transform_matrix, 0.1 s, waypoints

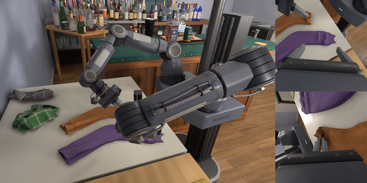R 437 30 809, -65 40 -64, 55 -34 -77, 4. L 472 265 879, -38 -55 -74, -83 56 0, 110. Base. Camera 685 681 1301, -37 -79 -49, -91 40 4
right matrix: 0.525 0.547 -0.652 0.437 0.851 -0.338 0.401 0.030 -0.001 -0.765 -0.644 0.809; gripper: 0.004
left matrix: -0.414 -0.829 -0.376 0.472 -0.618 0.559 -0.553 0.265 0.669 0.003 -0.743 0.879; gripper: 0.110
base: 0.000 0.000 0.000

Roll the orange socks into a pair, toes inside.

right matrix: 0.525 0.546 -0.653 0.436 0.851 -0.341 0.399 0.030 -0.004 -0.765 -0.644 0.813; gripper: 0.016
left matrix: -0.416 -0.829 -0.373 0.472 -0.615 0.559 -0.557 0.266 0.670 -0.002 -0.742 0.880
